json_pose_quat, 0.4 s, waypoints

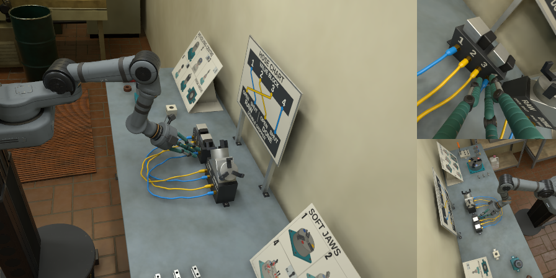R 683 -52 58, 80 0 -61, 61 -1 80, 21. Base. Camera 325 -1077 1025, 29 72 -63, 95 -29 11
{"arm": {"position": [0.683, -0.052, 0.058], "rotation": [0.315, 0.636, 0.631, 0.314], "gripper": 0.021}, "base": [0.000, 0.000, 0.000]}

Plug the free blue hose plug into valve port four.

{"arm": {"position": [0.674, -0.052, 0.071], "rotation": [0.314, 0.636, 0.631, 0.313], "gripper": 0.024}}
